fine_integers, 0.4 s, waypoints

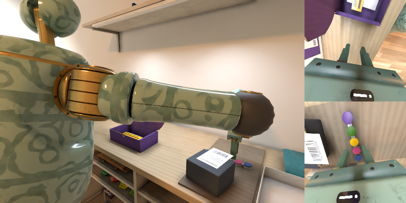R 560 -451 57, 0 0 -100, 100 3 0, 40. L 493 213 115, 0 0 -100, -100 5 0, 32. Base. Camera -89 -533 394, 78 58 -21, 59 -80 -1
55983,-45095,5690,-21817,-22569,7,3993,49257,21301,11496,21658,-22670,4,3246,0,0,0

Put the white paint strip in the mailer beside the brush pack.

56032,-45106,2257,-21819,-22568,0,3993,49247,21275,11427,21658,-22670,3,3245,0,20,11
